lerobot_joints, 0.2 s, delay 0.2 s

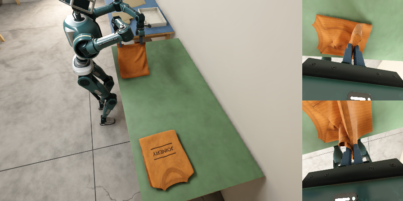R joints 113 16 -99 119 -70 87 -81, 302 -36 1054, 1 -15 -99, 0 -99 15, 8. L joints 101 10 -94 77 105 -82 65, 486 -37 1056, -1 -16 -99, -2 -99 16, 7. Torso joints 423. Base. Camera 199 -1322 1943, 18 57 -80, 96 -26 3
{"right_j1.pos": 113.4, "right_j2.pos": 16.4, "right_j3.pos": -98.7, "right_j4.pos": 119.4, "right_j5.pos": -69.9, "right_j6.pos": 86.6, "right_j7.pos": -80.8, "right_grip.pos": 7, "left_j1.pos": 100.8, "left_j2.pos": 10.1, "left_j3.pos": -93.8, "left_j4.pos": 77.4, "left_j5.pos": 104.9, "left_j6.pos": -82.4, "left_j7.pos": 65.4, "left_grip.pos": 7, "t1.pos": 423.3, "forward.pos": 0.0, "left.pos": 0.0, "turn_left.pos": 0.0}

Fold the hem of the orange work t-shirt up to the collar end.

{"right_j1.pos": 109.3, "right_j2.pos": -2.8, "right_j3.pos": -105.1, "right_j4.pos": 105.0, "right_j5.pos": -70.8, "right_j6.pos": 88.8, "right_j7.pos": -78.1, "right_grip.pos": 7, "left_j1.pos": 93.6, "left_j2.pos": 25.6, "left_j3.pos": -94.2, "left_j4.pos": 89.5, "left_j5.pos": 102.5, "left_j6.pos": -70.7, "left_j7.pos": 60.5, "left_grip.pos": 7, "t1.pos": 424.2, "forward.pos": 0.0, "left.pos": 0.1, "turn_left.pos": 0.0}
